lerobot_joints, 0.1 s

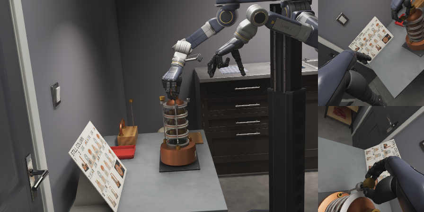R joints 51 58 -92 102 38 -60 30, 513 -123 350, 5 -1 -100, 91 41 4, 20, tips 15 30 124, 24 64 126, 7 65 125, -10 43 56, -22 42 51. L joints 59 71 -66 92 85 -79 -23, 514 229 491, 0 0 -100, -64 77 0, 96, tips 15 12 123, 24 -106 124, 6 -106 125, -10 -41 66, -21 -39 60. Torso joints 808. Base. Camera 1533 1309 753, -53 -81 -24, -83 56 -8
{"right_j1.pos": 51.2, "right_j2.pos": 57.7, "right_j3.pos": -92.3, "right_j4.pos": 101.7, "right_j5.pos": 38.0, "right_j6.pos": -59.8, "right_j7.pos": 29.7, "right_grip.pos": 20, "right_thumb_x.pos": 14.8, "right_thumb_y.pos": 29.9, "right_thumb_z.pos": 124.2, "right_index_x.pos": 24.4, "right_index_y.pos": 64.1, "right_index_z.pos": 125.8, "right_middle_x.pos": 6.6, "right_middle_y.pos": 64.9, "right_middle_z.pos": 124.9, "right_ring_x.pos": -9.8, "right_ring_y.pos": 43.1, "right_ring_z.pos": 55.7, "right_little_x.pos": -22.0, "right_little_y.pos": 41.7, "right_little_z.pos": 51.0, "left_j1.pos": 58.8, "left_j2.pos": 71.2, "left_j3.pos": -66.5, "left_j4.pos": 92.2, "left_j5.pos": 85.4, "left_j6.pos": -78.9, "left_j7.pos": -23.1, "left_grip.pos": 100, "left_thumb_x.pos": 15.4, "left_thumb_y.pos": 12.2, "left_thumb_z.pos": 123.1, "left_index_x.pos": 23.9, "left_index_y.pos": -106.4, "left_index_z.pos": 124.1, "left_middle_x.pos": 5.9, "left_middle_y.pos": -105.9, "left_middle_z.pos": 125.4, "left_ring_x.pos": -10.3, "left_ring_y.pos": -40.6, "left_ring_z.pos": 65.9, "left_little_x.pos": -21.2, "left_little_y.pos": -38.9, "left_little_z.pos": 59.7, "t1.pos": 808.3, "forward.pos": 0.0, "left.pos": 0.0, "turn_left.pos": 0.0}

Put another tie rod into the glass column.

{"right_j1.pos": 51.6, "right_j2.pos": 56.1, "right_j3.pos": -93.6, "right_j4.pos": 100.4, "right_j5.pos": 36.2, "right_j6.pos": -58.1, "right_j7.pos": 29.4, "right_grip.pos": 4, "right_thumb_x.pos": 18.3, "right_thumb_y.pos": 55.9, "right_thumb_z.pos": 114.1, "right_index_x.pos": 21.7, "right_index_y.pos": 49.2, "right_index_z.pos": 120.8, "right_middle_x.pos": 5.9, "right_middle_y.pos": 52.4, "right_middle_z.pos": 119.9, "right_ring_x.pos": -9.9, "right_ring_y.pos": 43.4, "right_ring_z.pos": 55.5, "right_little_x.pos": -21.7, "right_little_y.pos": 41.7, "right_little_z.pos": 51.0, "left_j1.pos": 58.8, "left_j2.pos": 71.2, "left_j3.pos": -66.5, "left_j4.pos": 92.2, "left_j5.pos": 85.4, "left_j6.pos": -78.8, "left_j7.pos": -23.2, "left_grip.pos": 100, "left_thumb_x.pos": 15.4, "left_thumb_y.pos": 12.1, "left_thumb_z.pos": 122.4, "left_index_x.pos": 23.9, "left_index_y.pos": -106.7, "left_index_z.pos": 123.7, "left_middle_x.pos": 5.9, "left_middle_y.pos": -105.7, "left_middle_z.pos": 125.3, "left_ring_x.pos": -10.4, "left_ring_y.pos": -40.6, "left_ring_z.pos": 65.3, "left_little_x.pos": -20.9, "left_little_y.pos": -39.2, "left_little_z.pos": 59.6, "t1.pos": 808.7, "forward.pos": -0.1, "left.pos": 0.0, "turn_left.pos": 0.0}
